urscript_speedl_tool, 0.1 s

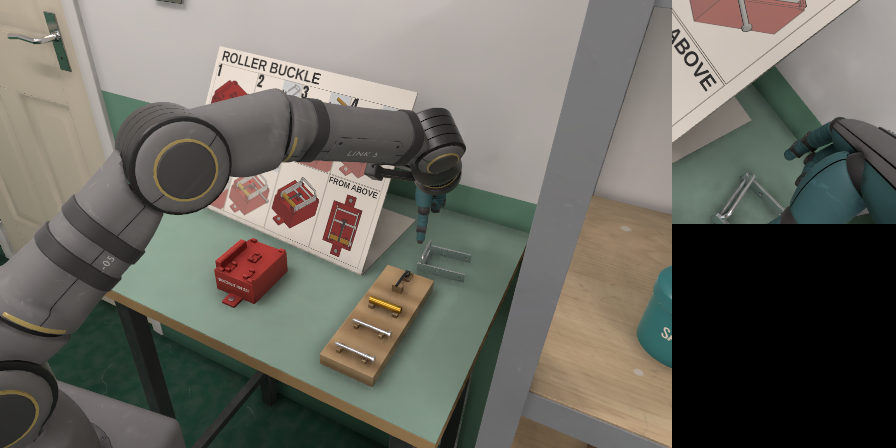R 144 479 688, -1 100 -1, 39 1 92, 52, tips 13 -5 104, 13 83 105, 5 37 63. Base. Camera 573, 0 58 82, 100 0 0

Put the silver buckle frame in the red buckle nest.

speedl(in_tool([0.002, -0.001, 0.049, 0.00, 0.00, 0.00]), a=5)
rq_move(90)
set_thumb([0.000, 0.000, 0.000])
set_index([0.000, 0.000, 0.000])
set_middle([0.000, 0.000, 0.000])
set_base([0.000, 0.000, 0.00])
